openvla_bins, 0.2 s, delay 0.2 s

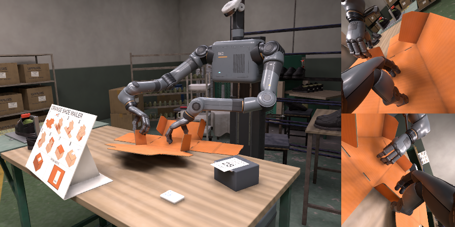R -158 97 1399, -9 97 -21, 90 -1 -43, 32, tips 17 22 123, 26 71 124, 6 71 125, -15 71 121. L 39 144 1449, 3 98 22, 99 0 -15, 63, tips 16 -5 123, 27 -85 125, 6 -84 124, -16 -86 121. Base. Camera 1239, -4 -98 -21

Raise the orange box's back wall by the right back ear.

130 129 127 129 128 129 51 128 130 128 128 125 128 128 124 128 128 124 128 128 128 128 128 128 128 127 128 130 128 128 127 128 128 127 127 128 128 128 128 128 128
